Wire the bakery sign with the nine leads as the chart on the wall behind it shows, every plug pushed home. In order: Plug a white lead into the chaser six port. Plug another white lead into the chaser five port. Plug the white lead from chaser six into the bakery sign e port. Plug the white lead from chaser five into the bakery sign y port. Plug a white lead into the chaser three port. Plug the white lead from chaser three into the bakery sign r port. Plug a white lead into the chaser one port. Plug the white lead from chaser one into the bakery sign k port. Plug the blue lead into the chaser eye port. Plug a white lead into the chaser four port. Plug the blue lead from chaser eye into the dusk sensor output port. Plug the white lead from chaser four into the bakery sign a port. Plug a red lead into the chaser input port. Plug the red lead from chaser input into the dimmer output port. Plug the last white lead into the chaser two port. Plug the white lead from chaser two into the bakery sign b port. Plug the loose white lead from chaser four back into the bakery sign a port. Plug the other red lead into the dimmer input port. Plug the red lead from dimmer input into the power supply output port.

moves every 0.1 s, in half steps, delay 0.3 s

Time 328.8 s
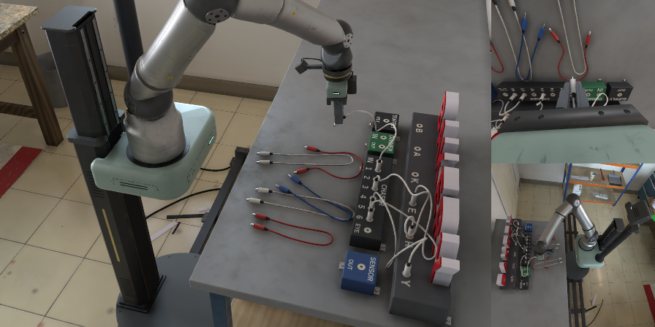C540 R554696523513599498516500599011e481593481

R534478451501476475500e464506462
R546484456503476474500
R555490459503474474500
R567496464504474476500
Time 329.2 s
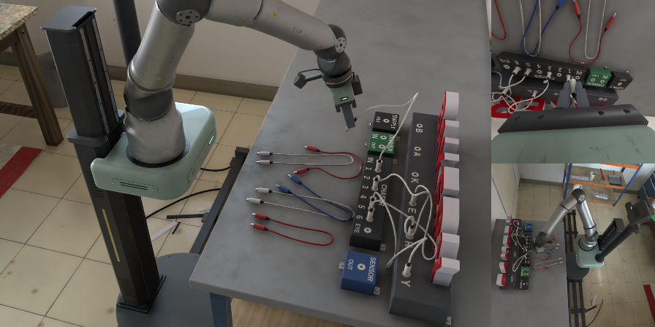C540 R559690511531595501497500600011e470591475

R577502470505476476500
R583506472507476475500
R586510475508474477500e535594425
R582520481508476479500e538604429
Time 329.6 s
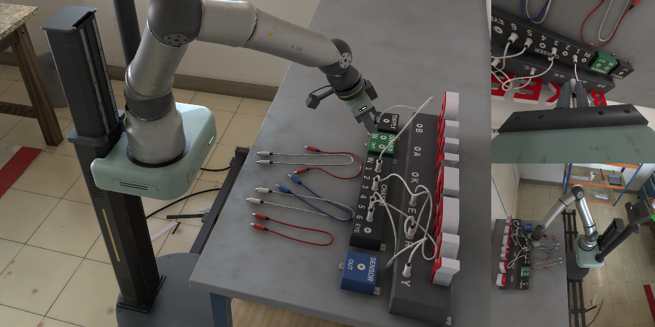C540 R571687502547587511477500597011e469597464

R570532484509482481500
R548544494506488486500
R531556499504492493500
R518562503
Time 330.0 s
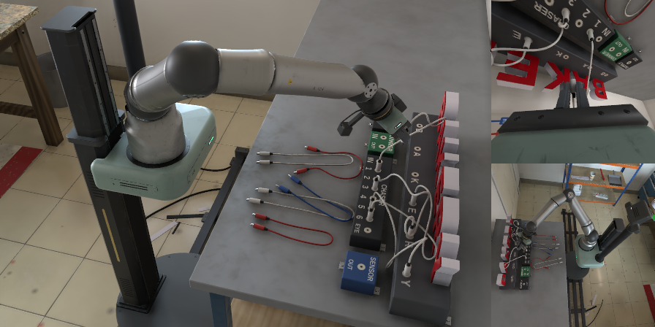C540 R590690497558578526459500591011e476616449

R510560505
R506552505499500498500
R505542503
R502526501
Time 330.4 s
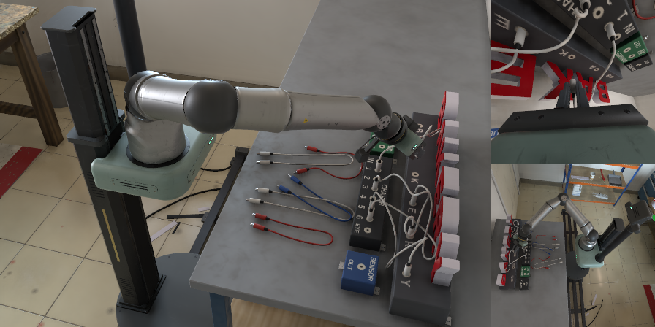C540 R598702496561572533453500588011e483629444

R501512502
Re500516492
R500500500e497514490
Re499504498
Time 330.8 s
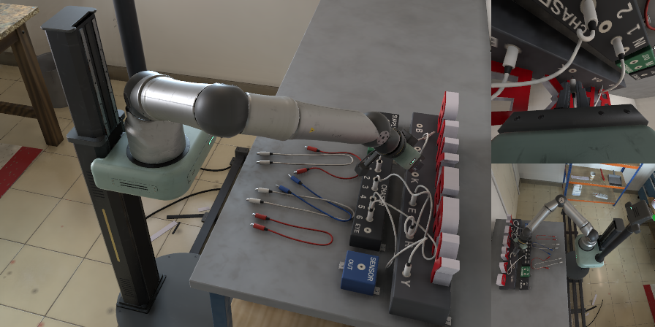C540 R599711497561572533453500588011e487632445

R501500502500498500500e500500500
hold
hold
R500506500502500499500
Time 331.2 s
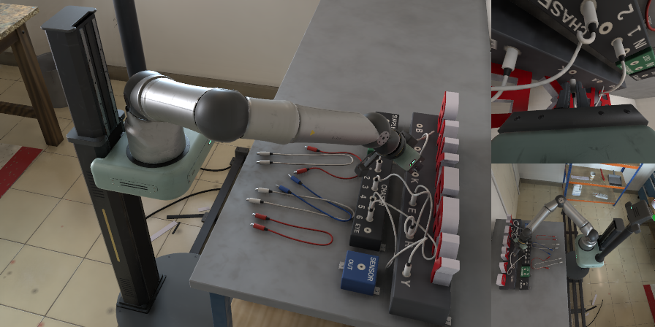C540 R599711497561572533453500588011e486633444

R500510500504500499500
R499512498
R498514501
R498518501
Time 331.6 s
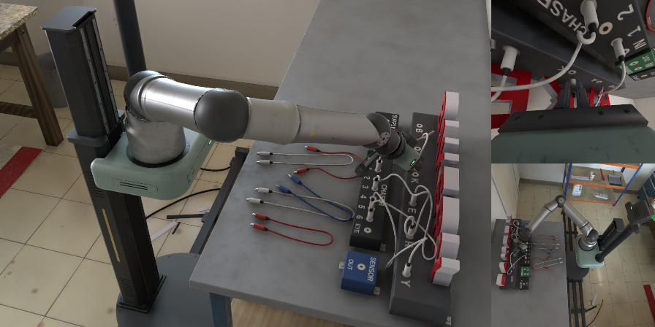C540 R599712497561572534452500588011e487634444

R500520500
R500520500
R500520500
R500518500
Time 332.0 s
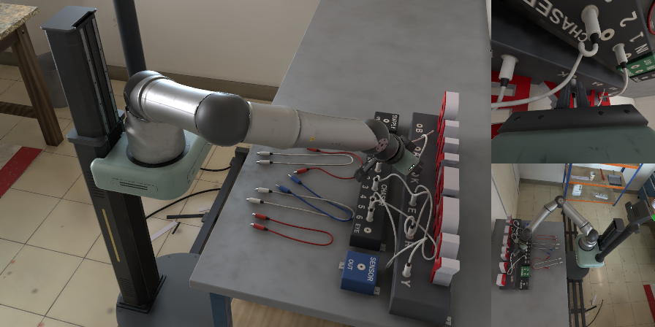C540 R599715497562571534452499588011e487635444

R500512500
R500506500
R500498500
R500496500
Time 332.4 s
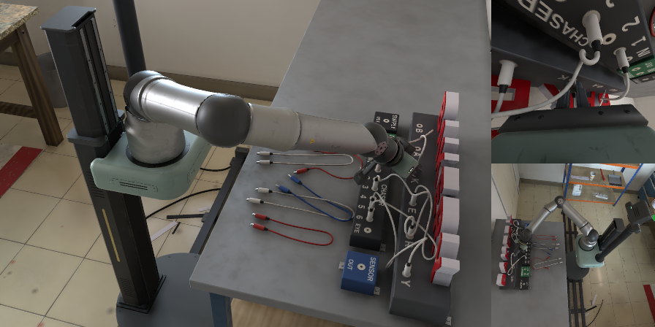C540 R599716497562570535452499588011e487636444

hold
hold
R498496501500500500515
R498496501500500500512
